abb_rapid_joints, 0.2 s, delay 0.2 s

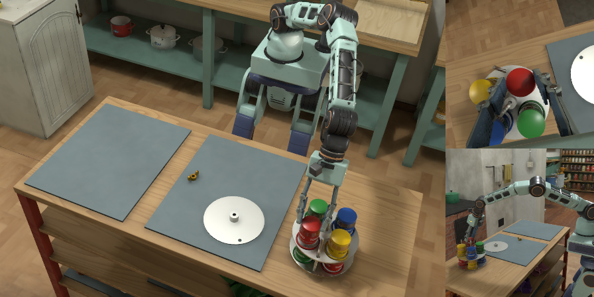R joints -43 59 -29 58 18 45 22, 716 319 973, 42 0 -91, 0 -100 0, 53. Torso joints 397. Base. Camera 1588 405 1999, -68 -28 -68, -40 91 3
MoveAbsJ [-43.0,59.4,-29.5,58.4,17.8,44.5,21.6], vmax, fine, tool0;
g_MoveTo 52.8;
Set_torso [397.3];
Set_base [0.0,0.0,0.0];

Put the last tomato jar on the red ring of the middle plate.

MoveAbsJ [-43.0,59.9,-28.9,59.5,17.9,42.5,21.2], vmax, fine, tool0;
g_MoveTo 40.2;
Set_base [0.0,-0.2,0.0];
